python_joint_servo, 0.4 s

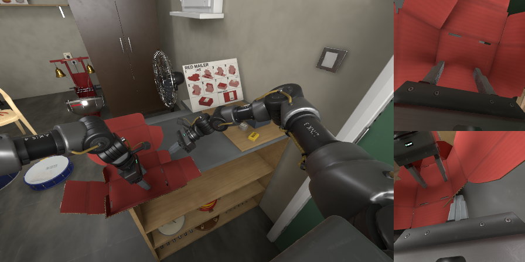R joints 91 37 -124 79 -4 36 -107, 628 -148 907, 10 83 -54, 99 -12 0, 0. L joints 95 5 -111 79 -53 13 -103, 559 -24 877, 0 -31 -95, -100 2 0, 70. Torso joints 710. Base. Camera 125 -39 1419, 71 -35 -62, -44 -90 0
right.servo_j([1.590, 0.638, -2.156, 1.382, -0.072, 0.630, -1.876])
right.gripper.move(0.000)
left.servo_j([1.658, 0.082, -1.933, 1.385, -0.927, 0.229, -1.790])
left.gripper.move(0.070)
torso.move(0.710)
base.move(0.000, 0.000, 0.000)

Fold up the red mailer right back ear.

right.servo_j([1.594, 0.589, -2.122, 1.471, -0.091, 0.508, -1.834])
left.servo_j([1.645, 0.077, -1.942, 1.373, -0.921, 0.223, -1.797])
